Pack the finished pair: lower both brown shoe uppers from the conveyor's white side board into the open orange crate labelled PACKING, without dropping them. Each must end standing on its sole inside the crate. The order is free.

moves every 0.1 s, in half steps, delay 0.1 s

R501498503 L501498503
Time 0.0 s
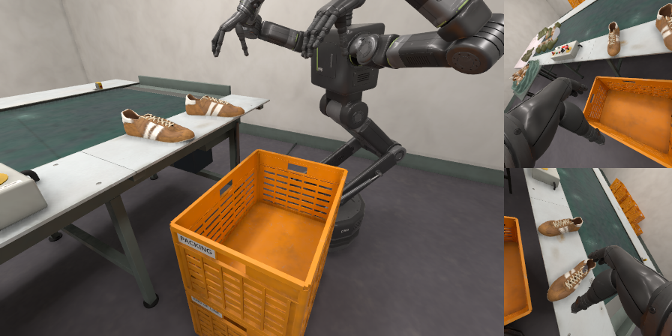C530 R482522498500600500404500472096t515488623i521606624m504606625r487607622l472604602e502498580 L549516418500600500596500528096t515512623i521394624m504394625r487393622l472396602e633511400

R499490511
R496476525500502500500
R491458541500504500500
R488446552500506500500e511460538 L503496504
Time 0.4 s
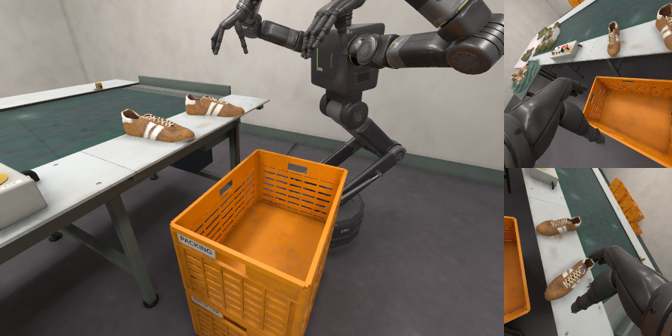C530 R482520500500600500404500473096t515488623i521606624m504606625r487607622l472604602e502497582 L549516418500600500596500528096t515512623i521394624m504394625r487393622l472396602e632511400

R485436562500508500500e516454545
R482430567499508502500e519452544
R483434566500508500500e523454546
R485438558500506500500e523456537
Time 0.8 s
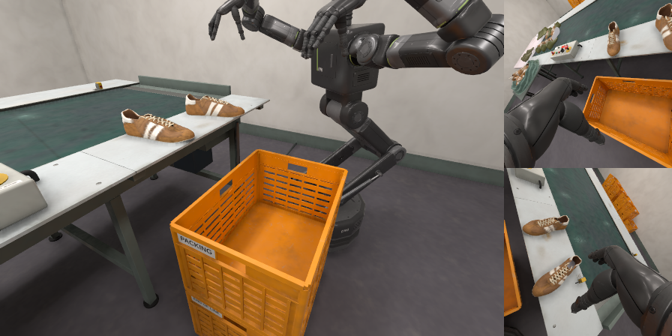C530 R478507512500600500402500478096t515488623i521606624m504606625r487607622l472604602e505489591 L549516418500600500596500528096t515512623i521394624m504394625r487393622l472396602e632511400

R490450547500506500500
R492462536500504500500
R495476522
R498488512
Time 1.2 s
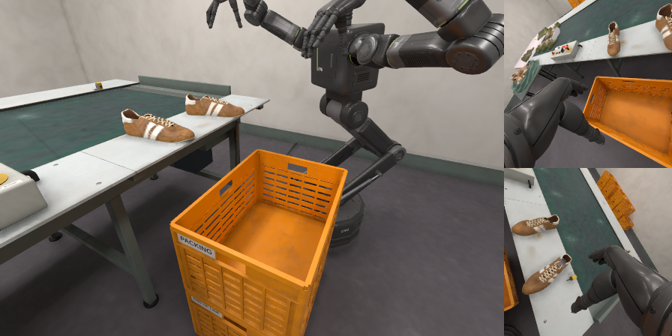C530 R476498521500600500402500481096t515488623i521606624m504606625r487607622l472604602e508483597 L549516418500600500596500528096t515512623i521394624m504394625r487393622l472396602e632511400

hold
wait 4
R502496505
hold
hold
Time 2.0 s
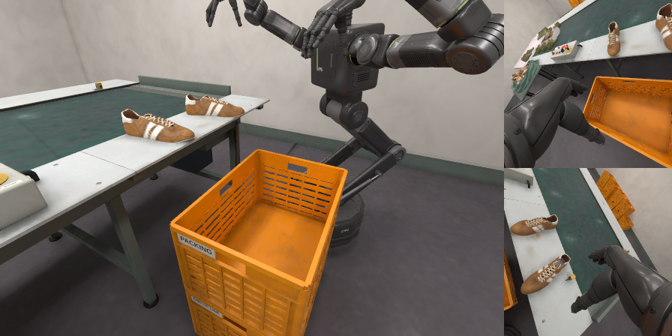C530 R476497522500600500402500481096t515488623i521606624m504606625r487607622l472604602e509483598 L549516418500600500596500528096t515512623i521394624m504394625r487393622l472396602e632511400

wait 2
L499498502
L498502499502504501500
L495508497506506501500
L492514493508510502500
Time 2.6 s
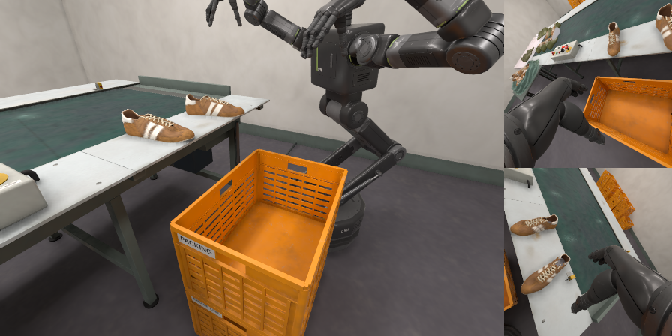C530 R476497522500600500402500481096t515488623i521606624m504606625r487607622l472604602e509483598 L549516418500600500596500527096t515512623i521394624m504394625r487393622l472396602e632512400

L488518493510514503500
L481524494512518504500
R503498504e500502500 L475528496513522505500e481550497
L467534498515528506500e469562494
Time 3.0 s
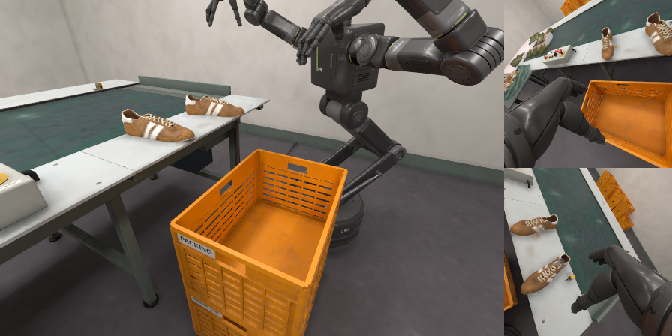C530 R476497522500600500402500481096t515488623i521606624m504606625r487607622l472604602e509483598 L546520417498600508598500518096t515512623i521394624m504394625r487393622l472396602e631518399

L457536504518532510500e459566496
L446542512517534511500e453564499
L437542523515538515500e444562502
L425542537513544518500e429558505
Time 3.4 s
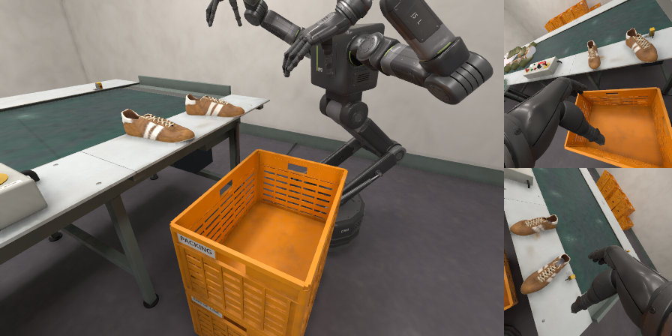C530 R476497522500600500402500481096t515488623i521606624m504606625r487607622l472604602e509483598 L537528417496598520600505497096t515512623i521394624m504394625r487393622l472396602e624530398

L417540548510546519500e420556509
L407536563509548521500e409548512
L402534579505550523500e402536517
L398528595502552526500e395526522
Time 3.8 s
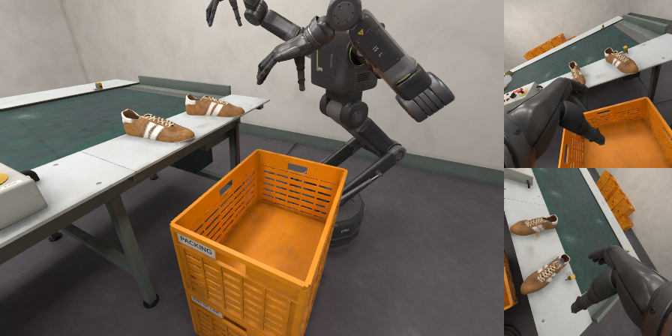C530 R476497522500600500402500481096t515488623i521606624m504606625r487607622l472604602e509483598 L520537426492595530593518467096t515512623i521394624m504394625r487393622l472396602e608541400

L402520606497552526500e392512528
L404514619492554527500e387498532
L409510626489552528500e390486538
L415506631486550531500e393476542
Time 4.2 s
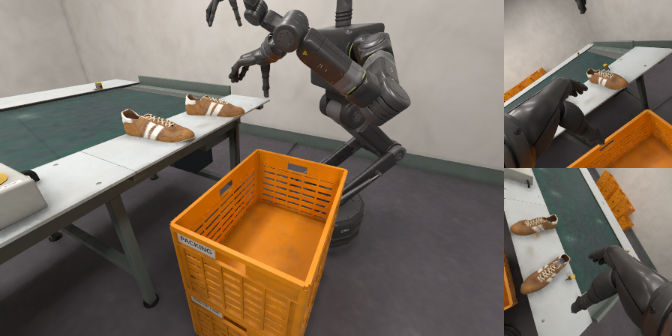C530 R476497522500600500402500481096t515488623i521606624m504606625r487607622l472604602e509483598 L499542447488594532569531435096t515512623i521394624m504394625r487393622l472396602e585544405

L424504632482548529500e400466546
L433502628478544529500e405456549
L444500620476542528500e416450550
L453502611475538530500e427448551
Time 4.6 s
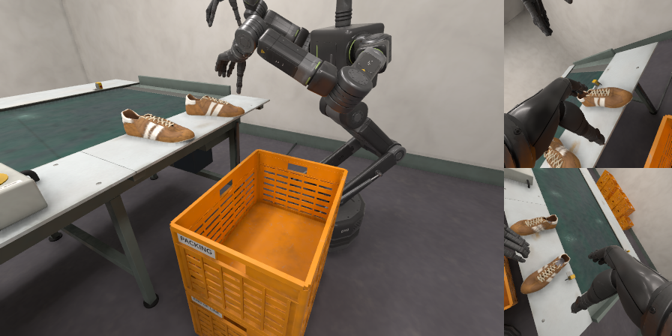C530 R476497522500600500402500481096t515488623i521606624m504606625r487607622l472604602e509482598 L483544473480594526536532412096t515512623i521394624m504394625r487393622l472396602e564537414

L458504598476534528500e436446552
L466502584475532525500e446446550
L471502571476528523500e455450546
L476500557477524522500e464456542
